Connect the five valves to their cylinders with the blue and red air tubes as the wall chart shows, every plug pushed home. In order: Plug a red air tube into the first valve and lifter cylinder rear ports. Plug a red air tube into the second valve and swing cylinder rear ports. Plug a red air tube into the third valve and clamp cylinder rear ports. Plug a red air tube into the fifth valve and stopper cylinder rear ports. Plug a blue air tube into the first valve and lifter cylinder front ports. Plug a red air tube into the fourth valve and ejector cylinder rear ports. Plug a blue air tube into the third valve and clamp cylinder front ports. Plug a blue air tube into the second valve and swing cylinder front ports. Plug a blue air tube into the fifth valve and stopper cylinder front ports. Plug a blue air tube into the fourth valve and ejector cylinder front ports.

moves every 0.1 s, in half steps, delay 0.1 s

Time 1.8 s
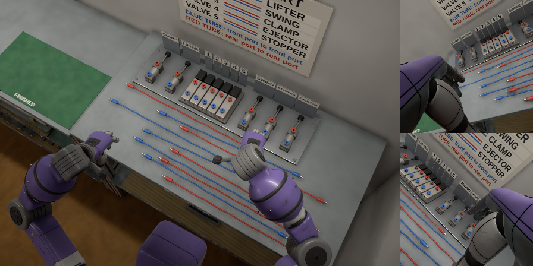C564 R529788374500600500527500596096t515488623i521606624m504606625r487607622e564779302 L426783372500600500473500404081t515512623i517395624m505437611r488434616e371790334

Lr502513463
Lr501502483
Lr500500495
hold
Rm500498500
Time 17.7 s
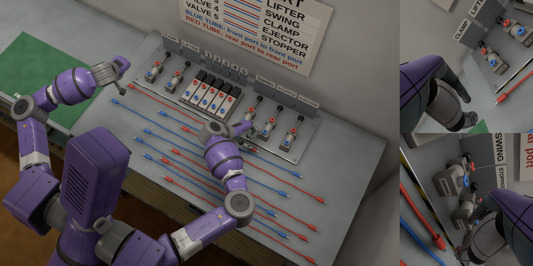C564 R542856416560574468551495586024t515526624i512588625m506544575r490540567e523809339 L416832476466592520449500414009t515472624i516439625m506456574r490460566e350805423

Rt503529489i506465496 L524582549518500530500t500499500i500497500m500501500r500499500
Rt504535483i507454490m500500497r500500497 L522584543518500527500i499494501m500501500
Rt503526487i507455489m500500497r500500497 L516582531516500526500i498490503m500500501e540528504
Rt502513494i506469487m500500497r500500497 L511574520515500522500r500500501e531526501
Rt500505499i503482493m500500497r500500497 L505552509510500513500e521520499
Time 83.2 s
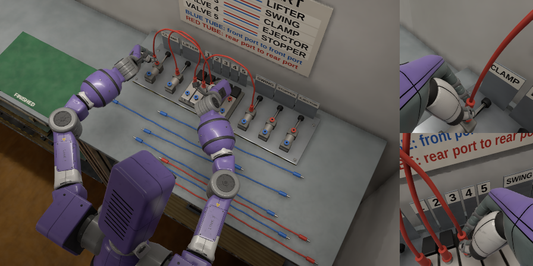C564 R504843471465573558587502549000t512537623i517559625m507545562r490543556e511809355 L446842505560575530548496412000t513464624i516442627m507455563r490457555e382803409

Rt503508497i501491497 Lt504487496i501515495
hold
hold
Rt502510497 Li502515495
L501500501
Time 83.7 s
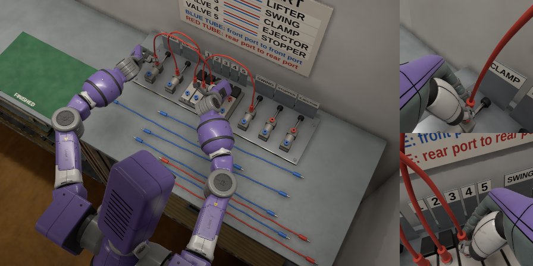C564 R504844471466573559587502549001t513536623i516559625m507545562r490543556e509809356 L446844506560575530548496412001t513464625i516441627m507455563r490457555e384803409

hold
hold
hold
hold
hold
R503504500501500504500 L500502500501500499500
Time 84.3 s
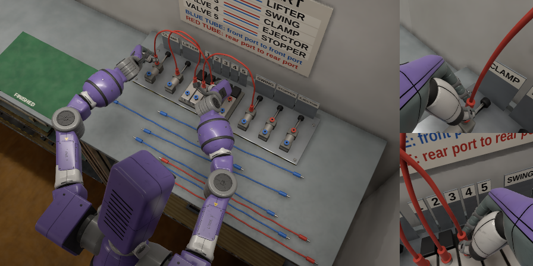C564 R505844471466573559587502549001t513536623i516559625m507545562r490543556e509809356 L446844506560575530548496412001t513464625i516441627m507455563r490457555e385803409

R503508500500500508500 L500506500504500499500
R503510500 L500508500
R500508500500500503500 L500508500
R500510500 L500508500
R500510500 L500510500
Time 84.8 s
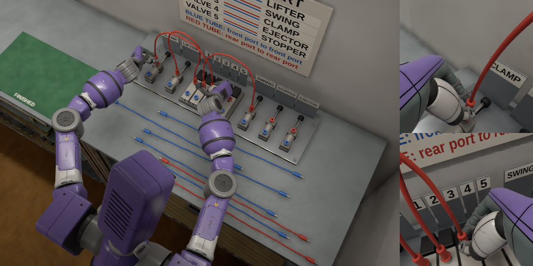C564 R505846471463572559587506548001t513536623i516559625m507545562r490543556e509810356 L446845506560574531548498412001t513464625i516441627m507455563r490457555e384804409

R499508499
R500504500
hold
hold
hold
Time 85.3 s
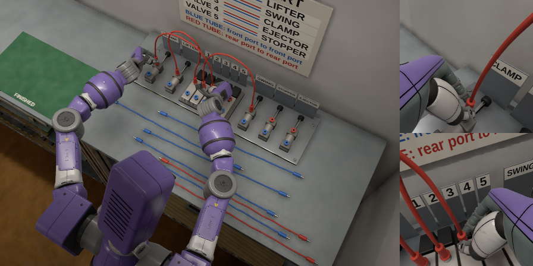C564 R505847471463572559587506548001t513536623i516559625m507545562r490543556e509811355 L446846506560574531548498412001t513464625i516441627m507455563r490457555e384804409

R500508500t503513495i501488496 L500508500t503482494i503518494
R500514500t503514495 L500514500i503519493
R500520500t503516494i502486495 L500520500t503480493i503521492
R499526501t503519493i503482493 L500526500t503477491i503524490
R499526501t503522491i504479491 L501526501t504473489i504527488
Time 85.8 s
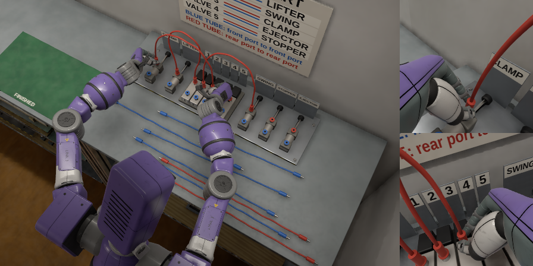C564 R505848471463571559587505549001t514537623i516559625m507545562r490543556e508812355 L446848506560573532548498412001t513464625i516441627m507455563r490457555e384805409

R499528501t502525489i504477490 L501528501t504470487i505530486
Rt502528487i504474488 Lt505467484i506533483
R500516503t503530485i503471485 L501518501t505465482i506536481
R501506501 L501506501
R501496501 L501496501t505466483
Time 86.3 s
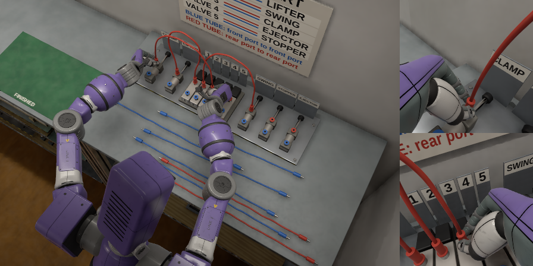C564 R505850471463571560587505549000t514537623i516559625m507545562r490543556e508813355 L446850506561573532548498412000t513463624i516442627m507455563r490457555e384806409

R500494503 L501494501
hold
R500496500 Lt506472488i505529487
L500496500t505478491i504524490m500499499
Lt506474489i505527488
Rt504523490i504478490 Lt504479492i504522491
Rt501508498i501492498 Lt501492498i501508498m500501501
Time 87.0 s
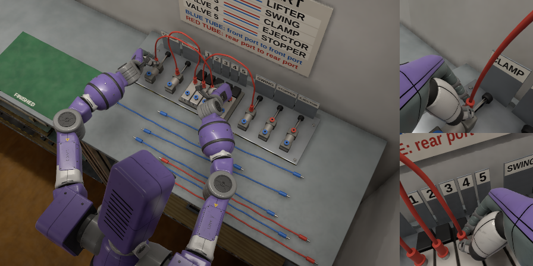C564 R505849471463572559587506548000t512537623i516559625m507545562r490543556e508812355 L446849506560574531548498412001t512464624i516441627m507454562r490457555e384806409

Rt500499500i501500500 Lt500501500i500499500
Rt500499500i500501500 Li500499500
Rt501499500i500502500 Lt501502500i500499500
Rt501499500i500502500 Lt501502500i500498500
Rt501498500i500503500 Lt502505500i500495499m500500501r500501502
Rt501497499 Lt502507499i499493498m500501505r500501505
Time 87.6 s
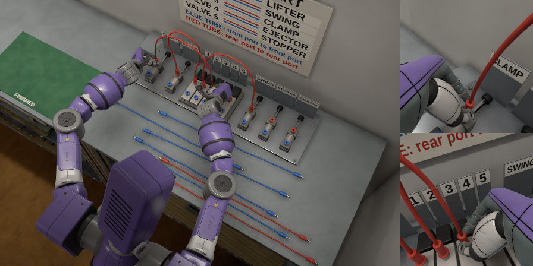C564 R505849471463572559587506548004t512534624i516562625m507545562r490543556e508812355 L446849506560573531548498412005t512467625i515438627m507455563r490457555e384806409

Rt500498499i500500499 Lt502504500i499496499m500501504r500502508
Rt501497500i499500500m500499505r500498504 Lt502502500i500499499m499501507r500502507
R501500499t501497501i499501500m500498507r500497506 L497500500r500501505
R509492486t502497502m500499508r500497507e534494486 L489494494i500502500m499500505r500501503
R515484469r500499506e564490474 L476488487m500500502r500500502
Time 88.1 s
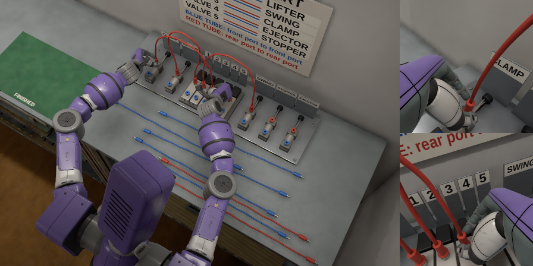C564 R505849471463572559587506548009t514530623i515564625m507543567r490540560e508812355 L446849506560574531548498412011t514472624i515434625m506457571r490460564e384806409

R514474442m499501504 L462480475m500500502
R506468419m499500502r500501503 L451472467m500500502e432482479
R496466398m500500502 L441470454t500499500e423478472
R492468382499498499500m500500502 L435470441500502503500m500499501
R505474376490494490500m500500502 L448474426500508514500m500499501
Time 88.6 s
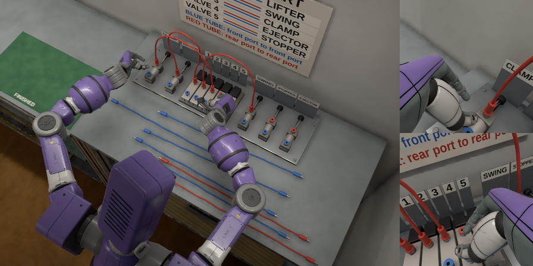C564 R506841452463572560588505548010t515529625i515565625m506543572r490540566e530810344 L434842497560574532549498413010t515471624i515435626m506457574r490460566e370802405

R526488377478490480500 L470484415500516528500
R549494383472488474500e562462432 L497488408499522537500
R561502388471486473500e556462426 L517498406499524540500e476488487
R567504388469486471500e551466423 L531504403499524542500
R568504389469486471500e544470422 L538502404499524542500
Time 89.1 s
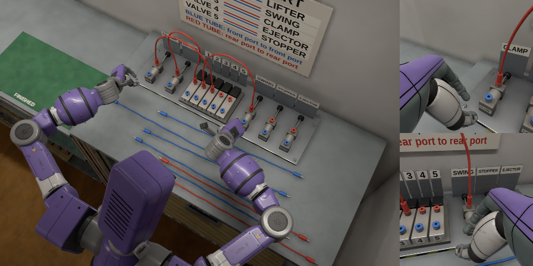C564 R517840421475587542584498555010t515529625i515565625m506543574r490541566e548804325 L430839475543587525534510406010t515471624i515435626m506456574r490460566e355800396

R568508389469488471500e537474423 L541508405499522542500
R567506394471488473500e531478423 L541508407499522540500
R568506392471488473500e527478418 L544510405498524541500
R568508389469488471500 L543508403499524542500
R567506391469488471500 L543506406501524541500
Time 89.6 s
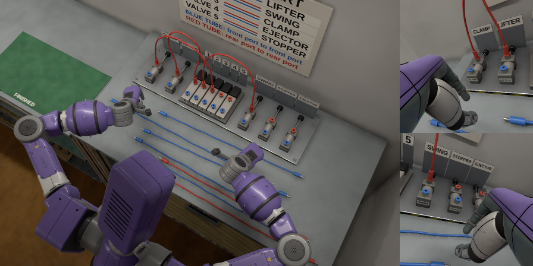C564 R535841392495598518576493564010t515529625i515565625m506543574r490541566e557797304 L438841450514597520509519402010t515471624i515435626m506456574r490460566e359797399

R568510389469488471500 L543512403499522542500
R567508394472488471500e506498452 L543510406499522540500e576478532
R568508392472488471500e503498408 L543510403499522542500e591474531
R567508391472486474500 L540508406499522542500e601476527
R568508389472486471500 L544508402499524542500e616466522
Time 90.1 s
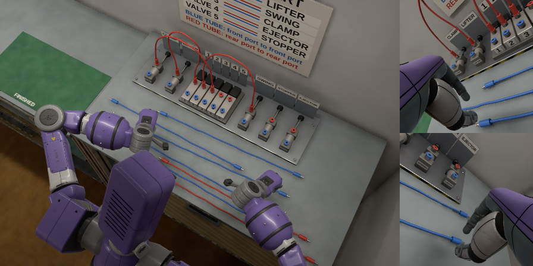C564 R553843362520598493567492574010t515529625i515565625m506543574r490541566e560796282 L447843425482596522483519403010t515471624i515435626m506456574r490460566e375792406

R567512391472488471500 L544512402499524540500e626446509
R567510391472490471500 L543512403499522540500e642426491
R567510391472490471500 L540510403501522541500e653422471
R567514388471488473500 L540512403501522541500e656426452
R565516392474490476500 L538520407499520537500e645450443
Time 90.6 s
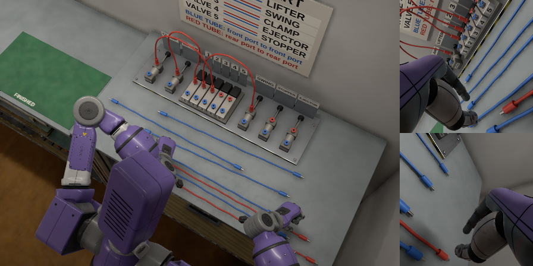C564 R571846333545586474556495582010t515529625i515565625m506543574r490541566e555801255 L457846401455584530458509410010t515471624i515435626m506456574r490460566e409777406

R564524394476492476500 L534532411499516534500
R552538416485494484500 L527542433498510521500e601518461
R535550441 L515548458e568514467
R520550469 L507546479e544510477
R507540487 L503534494
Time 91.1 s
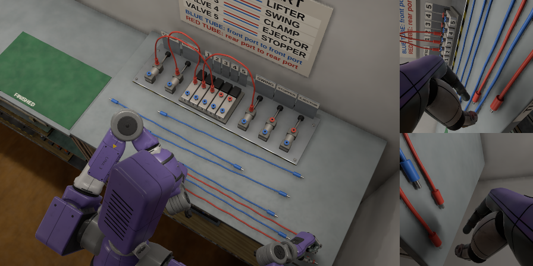C564 R585856311557574465551501586010t515529625i515565625m506543574r490541566e542805232 L463856383442574535448500414010t515471624i515435626m506456574r490460566e441774393

R501524499 L503518500
hold
L500500500
hold
R499502501501500499500 L500504500503500500500
R496520501504500493500 L500522500507500502500
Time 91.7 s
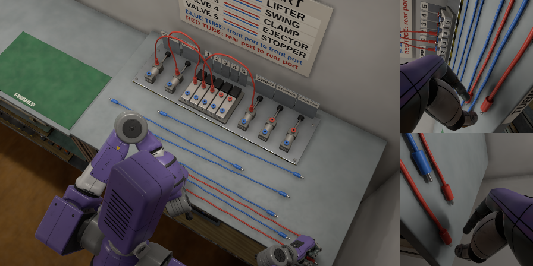C564 R585859310557574465551500586010t515529625i515565625m506543574r490541566e543805232 L463858383443574534448500414010t515471624i515435626m506456574r490460566e442776393

R493540501506500489500 L500540497513502502500e533548493
R494546500504500490500 L500546497513502502500e527566502
R497542500503500492500 L501542499508500500500e515566507
R499524499 L499524501e503540509
R499512499
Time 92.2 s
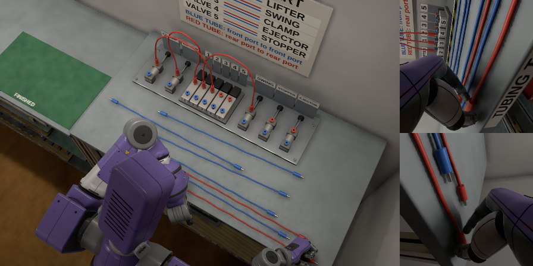C564 R584867311563571468551493586010t513529625i515565625m506543574r490541566e544806235 L463867383442571541448506415010t513471624i515435626m506456574r490460566e448787393

Rt505499500 L499508501500502500500t504501501
Rt506499500 Lt505502501
Rt507499500 Lt506502501
Rt506502501i500499501 Lt506498501i501504500
Rt505504501i500497501 Lt505495501i501506500
Ri500496501 Lt504495500
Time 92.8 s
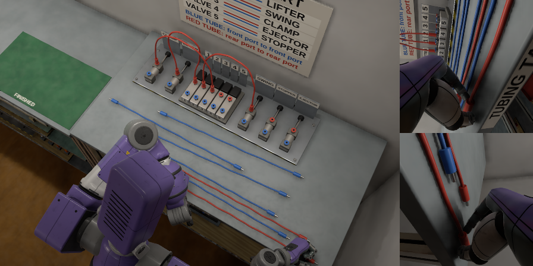C564 R584867311564570468551492586010t511529624i515565625m506543574r490541566e545805235 L463867383442570542448508415009t511470624i515435626m506456574r490460566e448789393

Rt505506500i501494500 Lt504493500i501508500
Rt504507500i501492499 Lt504492499i501509499
Rt504507500i501491499 Li502510499
Rt503506500i501490499 Lt503498500i502512498
Rt503503500i501490499 Lt504491497i503516495m500500499r500500499
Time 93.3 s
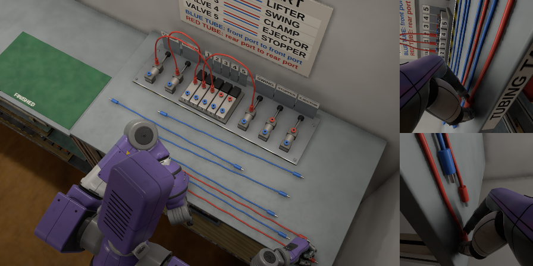C564 R584867311564570469551492586003t512535625i515562627m506543574r490541566e545805235 L463867383443570542448508415002t512464625i515438627m506456574r490460566e448789393

Rt504510497i502487496m500500499r500500499 Lt504482494i504524491m500500497r500500497
Rt505519493i504479491m500500497r500500497 Lt506475489i506530486
R501508496t506526489i506472487 L496508499t505476490m500500497r500500497
R499498496500502506500t505524490m500500497r500500497 L497498497494498497500i506530486m500500497r500500497
R497486497503504509500t505524490i506470487m500500497r500500497 L500486497492496494500i506531487m500500497
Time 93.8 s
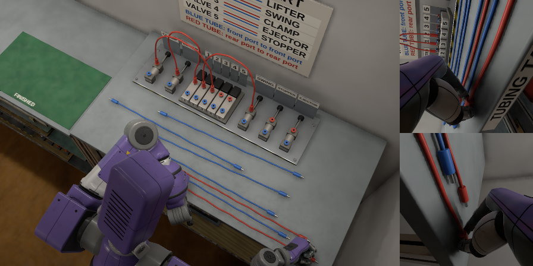C564 R584867311564570469551492586000t512538624i515561627m506544572r490541564e545805235 L463867383443570543447509415000t513462624i515439627m506456572r490460563e448789393

R499474501507508513500m500500497 L501474499492492489500m500500497r500500497e482460504
R500466503511512517500t504518494i504478492m500500497r500500497 L503466500490488484500t504483494i504522492m500500497r500500497e476446504
R501464501514518520500t503512496i503484495m500500497r500500497 L501462501489482480500t503489497i503516495m500500497e466452508
R501460501515522521500m500500497 L500460503488476476500t503488496m500500497r500499497
R501460501518522524500m500500497r500501497 L500460503488478473500t503487496i501515495m500500497
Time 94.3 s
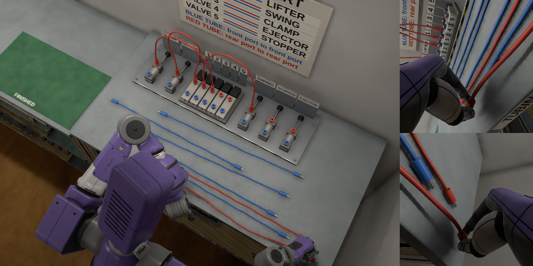C564 R583861311552580469559492580000t513537625i516559627m506544568r490541560e543806233 L464861383448579532456507411000t513464624i517441627m506456567r490459558e442780394

R503456500519518526500i502485495m500500497 L500458503488482470500m500500497
R501458499522510526500 L500456500488490467500m500499498r500499499
R501458501525502526500m500501498r500501499 L501458501488496464500e425486528
R504458510526500527500 L504460510486498463500e416496528
R507460524526500530500 L510462521486500463500
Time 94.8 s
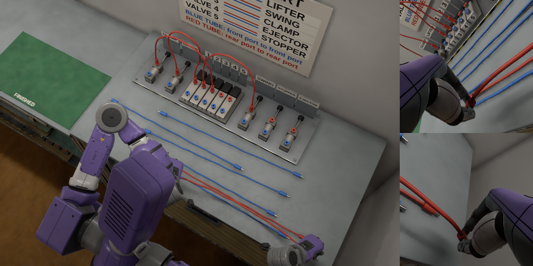C564 R583851312529594480570494571001t513536625i517559627m506544564r490542557e539807229 L465850382470594516470507405001t513465625i516441627m506455563r490458556e426774400

R509464538526500530500 L516466534488500464500
R512466550528500529500 L520468544488500464500
R510470560526500527500 L525470551486500463500
R507472571526500527500 L529474558486500463500
R501476579526500527500 L531478561489500463500t503483494i503517494r499499500e426524504
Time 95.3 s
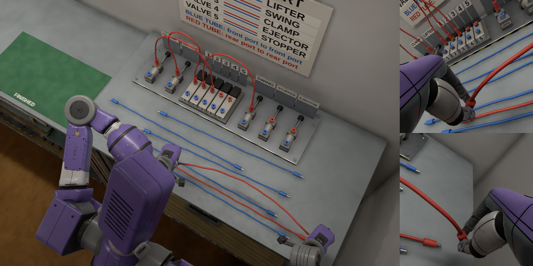C564 R584842323503600504572495570001t513536625i517559627m506545563r490542556e543806233 L471842391501600504472505404001t513465625i516441627m506455563r490458556e402776406

R494480586526500527500 L536480563489500463500t503481493i503519492
R483486589524500524500 L534484559489500466500t503478492i503522491
R470488590521502522500r500501500 L530488554491500470500t504476491i503524490
R460490588519502520500t503515495i501484494 L529490547492498474500t505474490i505526489
R455490586518502519500 L529492542493498476500t506473489i505527488
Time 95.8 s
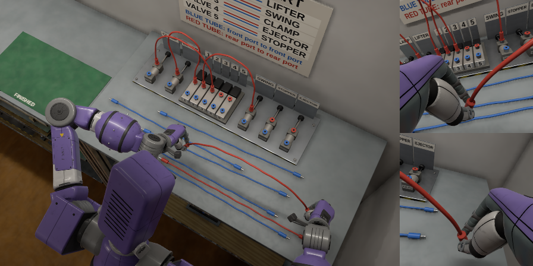C564 R579836348479594527573497568001t513536625i517559627m506545563r490543556e552801248 L481836407533594494473503404001t512464624i516442627m506455563r489457556e386785407

R449494583517500517500i501486495 L528494537493498476500t505477491i504524490m500500499e484520501
R445494581517500514500e518486547 L523496533493500479500t505476490i505526489e484518498
R441496580514500514500e518484550 L522496531493500479500t504482494i503519493e492516500
R439494578515502513500i503485495e516484551 L522498529495498480500t504484495i503517494
R435498574514502514500 L521498524493498481500t504486496i503514495
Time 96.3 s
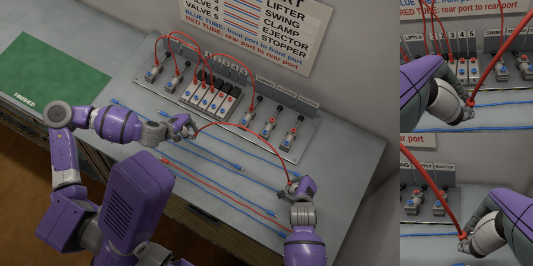C564 R567834368467586538574498568001t513536625i515559626m506545563r490543556e557798258 L488834415549586489474502403001t512464624i516442627m506455562r489457556e383788408

R434498572514500514500 L519498523493498481500
R432500574514500514500 L518500522495498480500i502514495
R431500572514500514500t503514496i501486495 L518500522495500480500
R435498565513502513500t503515495i501484494e506496558 L517498517495500483500
R438500560513502513500t503514496i501486495e505494557 L515498516495498483500
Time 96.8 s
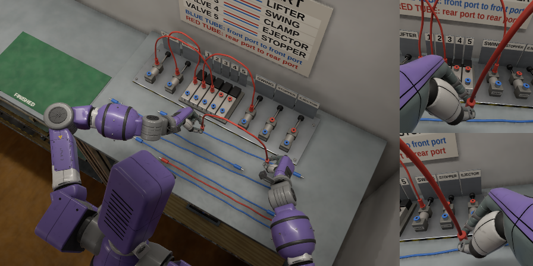C564 R549834388457576548574500567001t513536625i517559627m506545563r490543556e560797273 L494834421563576485476500403001t513464625i516441626m506455562r489457556e382793408

R457498550e502496551 L514500514
R477498539 L512500519
R491496522503500500500 L508496511501500499500
L504498504
hold
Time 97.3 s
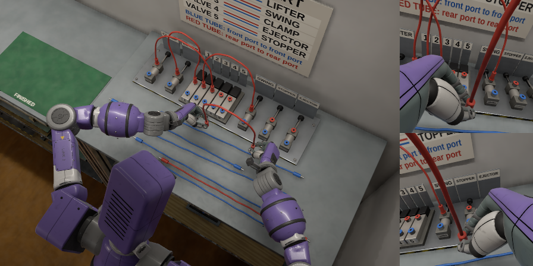C564 R539833400453571553575500567001t513536625i516559626m506545563r490543556e560796284 L497833425568571484477500403001t513465625i516441626m506455562r489457556e383796409

hold
hold
hold
hold
hold
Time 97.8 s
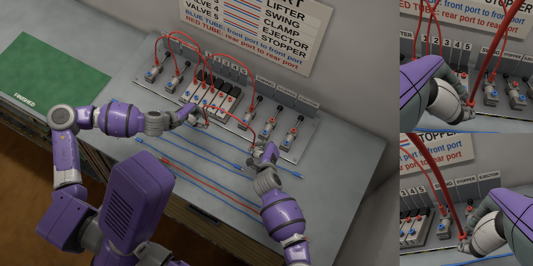C564 R539833400453570553575500567001t513536625i516559626m506545563r490543556e560796284 L497833425569571484477500403001t513465625i516441626m506455562r489457556e383796409

hold
hold
hold
Lt502485495i502514496
hold
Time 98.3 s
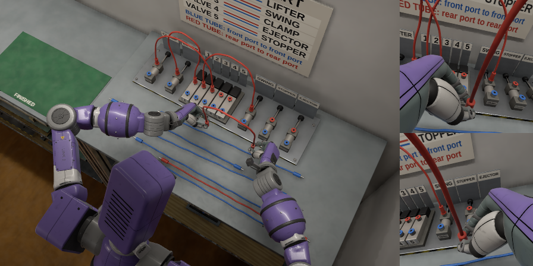C564 R539833400453570553575500567001t513536625i516559626m506545563r490543556e560796284 L497833425569571484477500403001t513465625i516441626m506455562r489457556e383796409

hold
Rt502515495
hold
hold
hold
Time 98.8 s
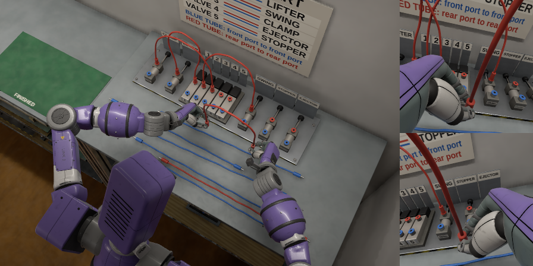C564 R539833400453570553575500566001t513536625i516559626m506545563r490543556e560796284 L497833425569571484477500403001t513464625i515441627m506455562r489457556e383796409

hold
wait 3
R506502509499504501500 L506500509500496500500
R510504519499508501500 L511502517499494501500e517496503
R515504530497512500500 L518506527499490501500e527496505
R521506539497514500500 L522506537499486501500e532494505
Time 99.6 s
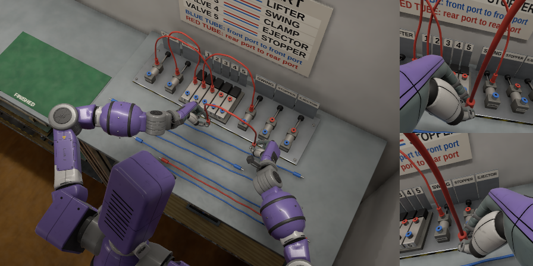C564 R541834403455571555578501563001t513536625i516559626m506545563r490543556e560796288 L500834428569571486481500402001t513464625i515441627m506455562r489457556e386796409

R525506543497516500500 L526506541499482501500
R526506544497518500500 L528506543500482500500t502484495i503516495
R526508544497518500500t502517494i503483494 L528508543500482500500
R525506546497518500500t502516495i503485495 L528504546500482500500t502486495i502515495
R525506546497518500500 L526506544499482501500t503485495i502516494
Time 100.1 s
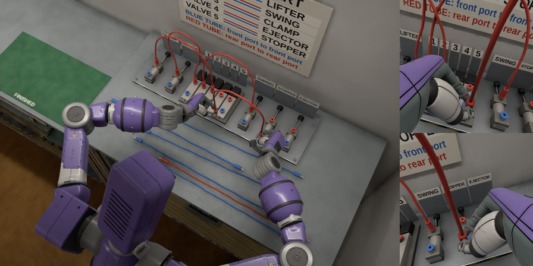C564 R548835414463572558585502552001t512536625i516559626m506545563r490543556e559795298 L506835439570571495494499400001t512464625i516441627m506455562r489457556e395796410

R525506546499520501500 L528508543500482503500e551500501
R525506546499518501500 L528506543500482503500t504482494i503518494e551494498
R526506544497518500500 L529504544500480503500t503484495i502515495
R526504544497518500500 L529502544500480500500t504482494i503518494
R525512546497518500500t504518494i502482494 L528512543499482501500t504480492i504521492
